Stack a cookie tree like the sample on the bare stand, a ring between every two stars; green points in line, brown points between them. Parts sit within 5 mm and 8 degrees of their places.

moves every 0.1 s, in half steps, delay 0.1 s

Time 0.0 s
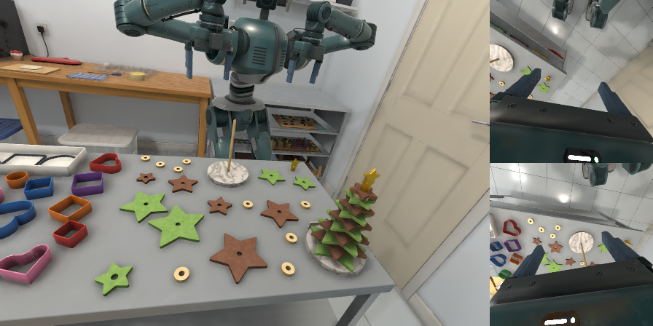C531 R477541430500600501585500553110e412510456 L559539467500600501585499553110e620492509

hold
B501498498
B503494494
B506489487
B509483480
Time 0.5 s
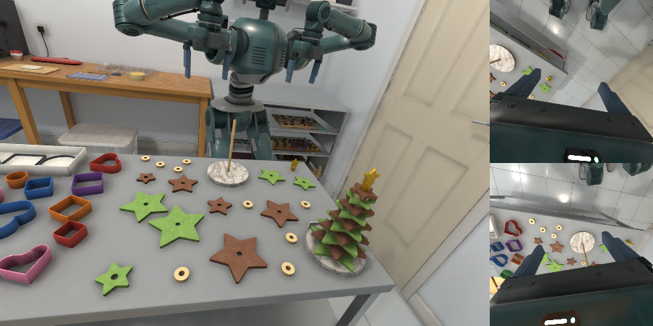C531 R475541429500600500585500552110e410510456 L557539465500600501586499552110e619492507

B511477474
B513472469
B515468464
B516465461
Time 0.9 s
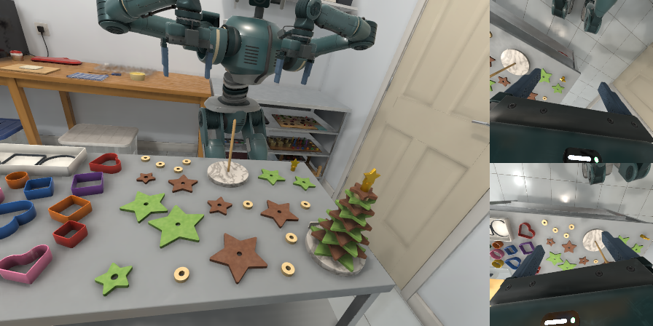C531 R460541423500600500589500545110e399510455 L545539453500600501589499545110e611492491

B517463459
B518463458
B518463457
B517463458
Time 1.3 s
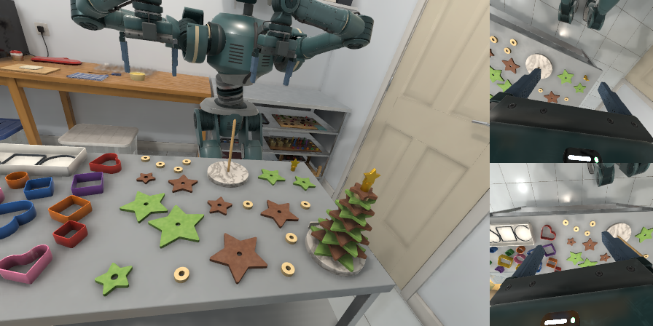C531 R436541417500600501594500534110e380510456 L524539436501600501594499534110e594492467

B516464460
B515468463
B513472467
B512476472
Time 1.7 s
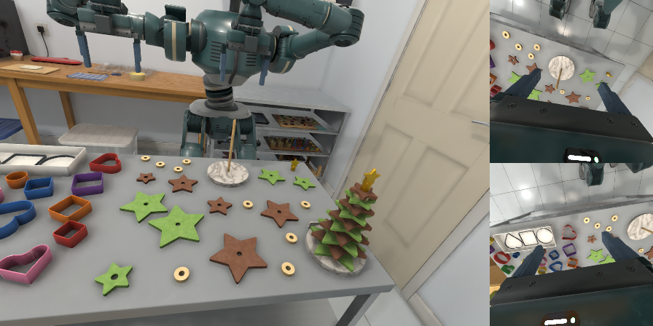C531 R413541413500600501597500523110e361510459 L502539422501600501597499523110e576492444

B509481479
B507487485
B504493491
hold
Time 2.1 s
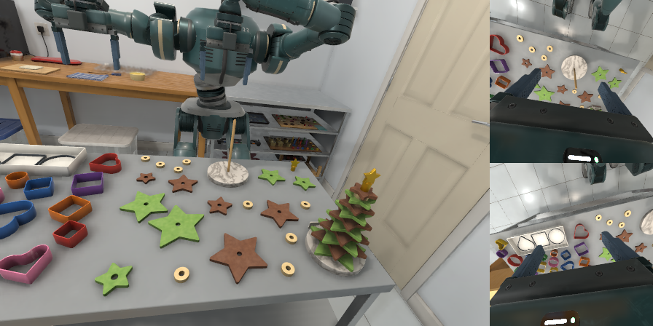C531 R401541413500600501599500517110e351510462 L491539416501600501599499517110e564492433

hold
hold
hold
hold
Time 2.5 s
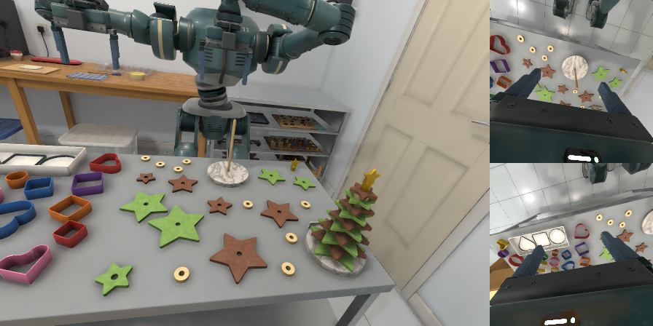C531 R401541413500600501599500517110e350510462 L491539416501600501599499517110e563492432

R500502500 L500502500
R500512500e500512500 L500512500e500512500
R500526500e500526500 L500526500e500526500
R500540500e500540500 L500540500e500540500
R500550500e498546501 L500550500e502546499
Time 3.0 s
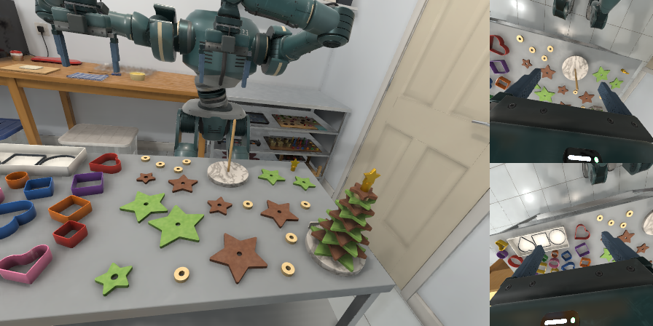C531 R401544413500600501599500517110e350512462 L491542416501600501599499517110e563495432

R500550500e498546501 L500550500e502546499
R500544500e500542500 L500544500e500542500
R500544500e500542500 L500544500e500542500
R500540500e500540500 L500540500e500540500
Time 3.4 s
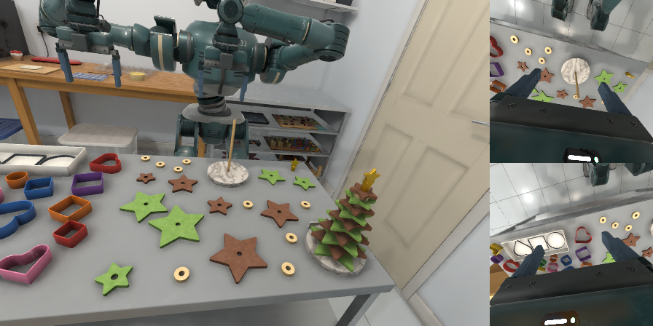C531 R401554413500600501599500517110e350522462 L491552416501600501599499517110e563504431

R500538500e500538500 L500538500e500540500
R500538500e500540500 L500538500e500540500
R500538500e500540500 L500540500e500540500
R500540500e500540500 L500540500e500540500
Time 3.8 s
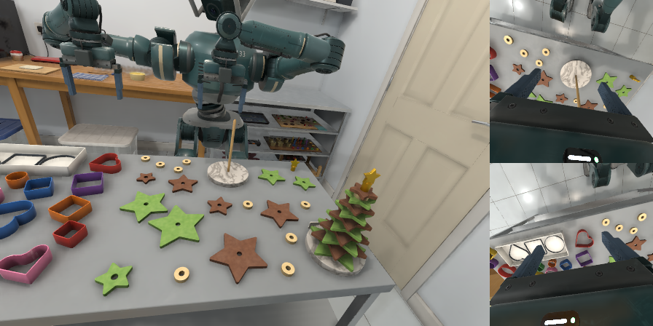C531 R401563413500600500599500517110e350530462 L491560416501600500599499517110e563513431

R500540500e500540500 L500540500e500540500
R500540500e500540500 L500538500e500540500
R500532500e502536499 L500532500e498536501
R500522500e500530497 L500522500e500528503
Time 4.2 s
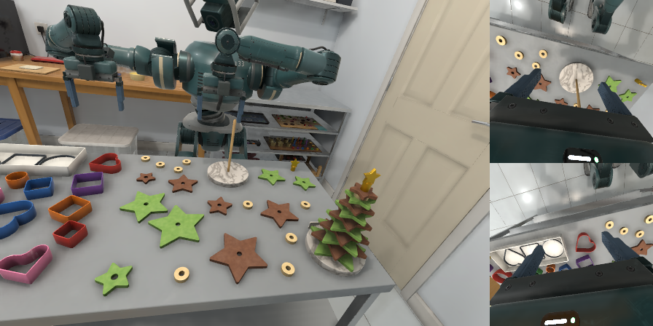C531 R401571413500600501599500517110e350539462 L491569416501600500599499517110e563521431

hold
R500502500
hold
hold
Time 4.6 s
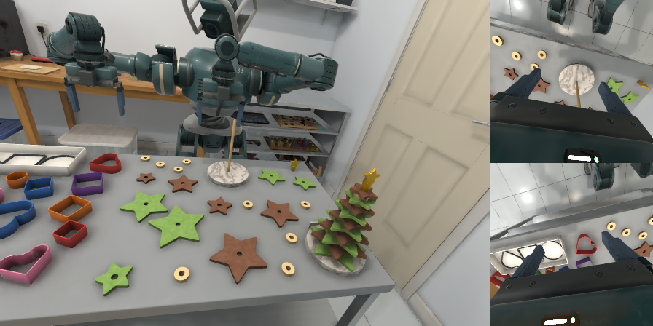C531 R401574413500600501599500517110e350542462 L491571416501600500599499517110e563525432

hold
R500502500500538500500 L514502480
R500500500500574500500 L532500457
R502500499500592500500 L550500436
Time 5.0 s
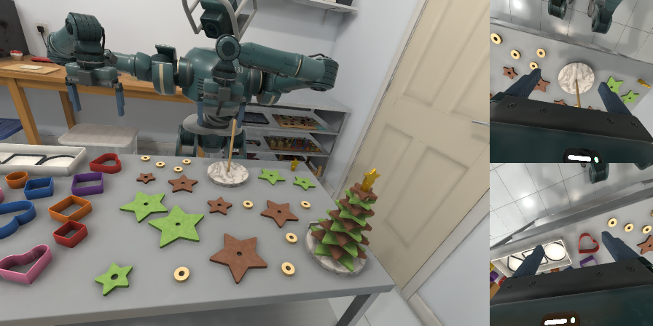C531 R401574413500600501600500500110e350542462 L492572414501600501599499517110e563525432

R500500500500594500500 L561500424
R500500500500594500500 L570502422
R500500500500594500500 L574500424
R500500500500592500500 L579500430
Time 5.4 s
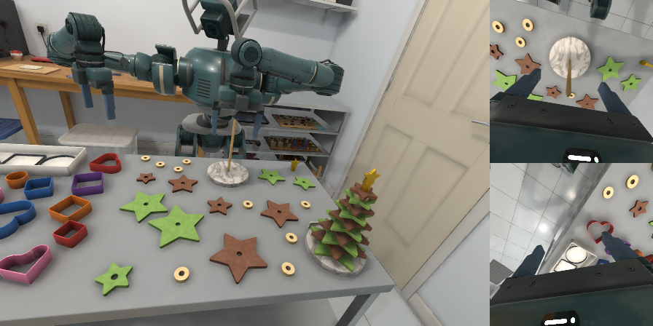C531 R401574413500600501578501437110e350543462 L506572398500600501599499517110e569528433

R500500500500592500500 L585500436
R500502500500594500500 L590500445
R503502497500588500497 L593500452
R520504483499556498500 L591500462
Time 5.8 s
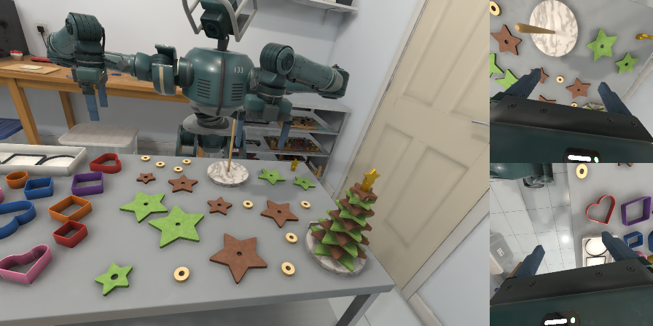C531 R401574413500600501522501402110e350543461 L524571386500600501599500517110e576531436

R538508465499524496497 L583500471
R558514445497512490497 L562500484
R572516433496514483497 L542500491
R580516427493518477497 L519500494
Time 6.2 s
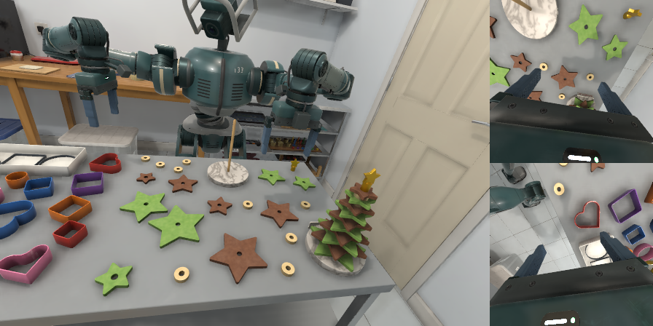C531 R410576404504600499501499400103e353537456 L539571381500600501599500516110e582532439

R581514426491520474497e532462454
R580514424491520474497e530470456 Le500494503
R578512425491520471497e532478457
R578516425491520471497e530490456
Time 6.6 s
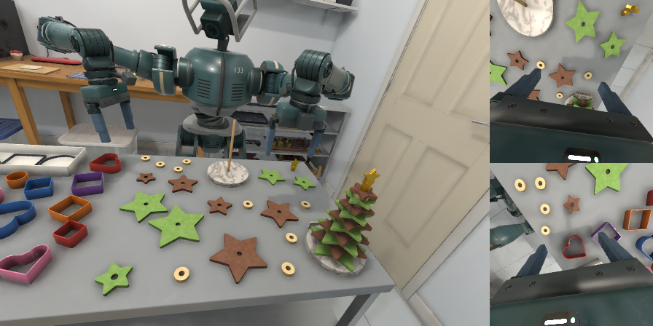C531 R427579389521598493486495401097e360529445 L541572380500600501599499517110e582532440

R580516424491522471497e534496453
R580514424491522474497e536496453
R578514425491522474497e538498455
R580514427489522472497e538506455
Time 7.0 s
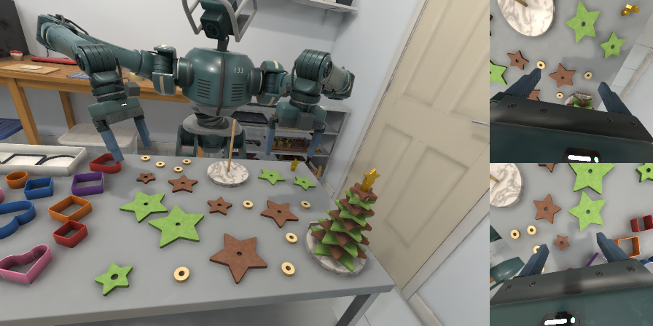C531 R443583373537591483469494405091e367527435 L541572380501600501599499517110e582532440

R577514427491522471497e540508455
R578514425491520471497e543510455
R577516427491520474500
R575522428491522474500
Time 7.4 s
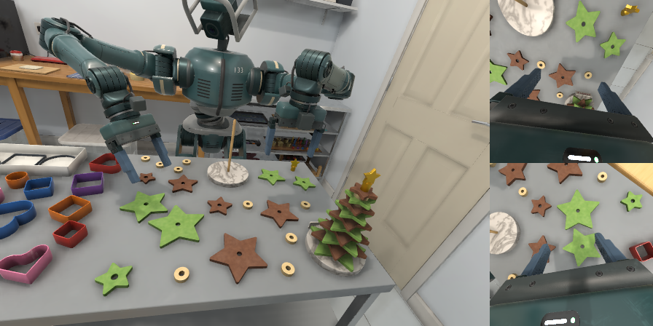C531 R459586358550581471454497411086e376528425 L540571380500600501599499517110e582532440

R572528431492520475500
R560536444493514482500
R542538459494508490500
R520534477
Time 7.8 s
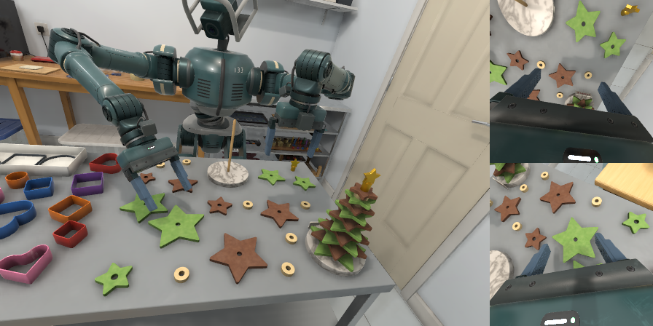C531 R473593345557572461444500417086e387533416 L541572380500600501599499517110e582532440

R508526491497502497500
R502516499
R500510500 L501500502
hold
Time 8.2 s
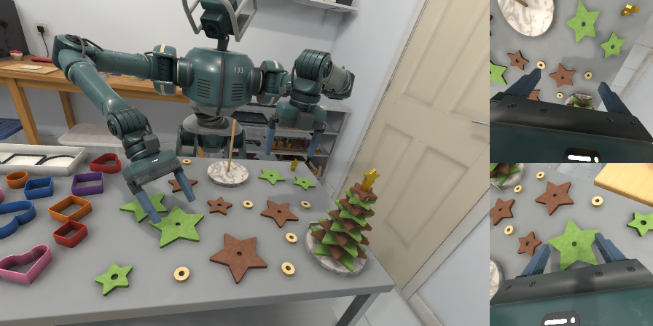C531 R475598344558571459442500418086e390536414 L540571380500600501599499517110e582532440

R500502500
hold
hold
R496516501
R493530501
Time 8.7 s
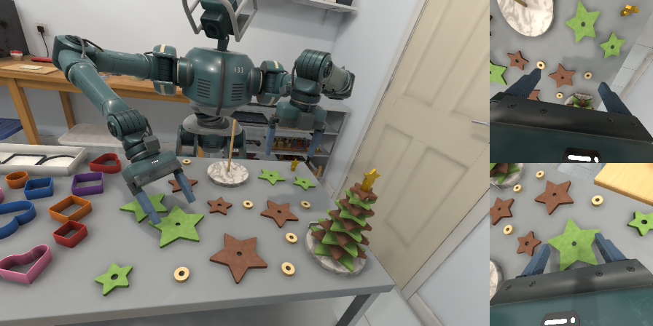C531 R475598344558570459443500418086e390536414 L541572380500600501599499517110e582532440

R493536498
R499528498500500500497
R500518500
R500510500500500500497
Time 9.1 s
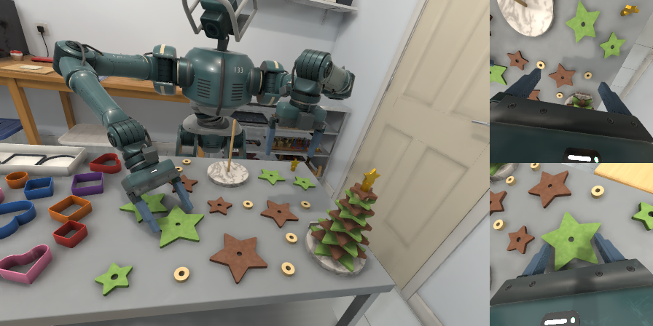C531 R474605344558570459443500418083e390539413 L541572380500600501599499517110e583532440

hold
R500502500500500500497
hold
R500500500501500502497
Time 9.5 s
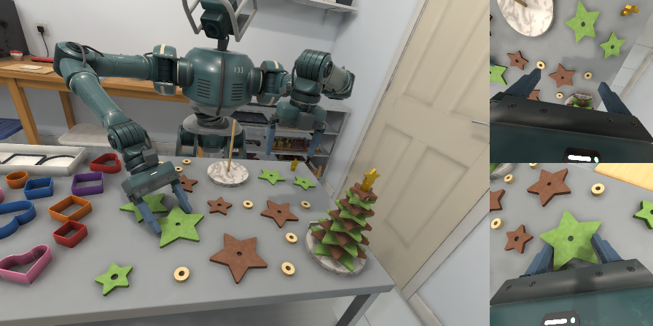C531 R474606343558570459443500418078e390540413 L541572380500600501599499517110e583532440

hold
R500498500500500500497
hold
R500500500500500500497
